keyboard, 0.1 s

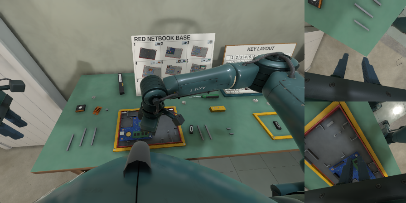R 0 417 228, -1 100 1, -26 1 -96, 12. L -409 330 182, 0 100 0, 40 0 -92, 34. Base. Head -5 48. Camera 1302, 0 74 67, 100 0 0

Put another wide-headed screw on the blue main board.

R> d20 r6 w9 q1 z14
